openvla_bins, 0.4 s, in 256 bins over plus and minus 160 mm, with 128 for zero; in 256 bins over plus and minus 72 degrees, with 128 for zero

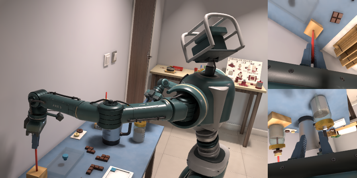R 69 117 1441, -58 74 -35, 73 27 -63, 32. L -403 229 955, -20 93 32, 8 34 -94, 7. Base. Camera 745, 10 -94 -33

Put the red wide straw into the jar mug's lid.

128 128 128 128 128 128 73 147 91 112 127 135 130 17 128 128 128
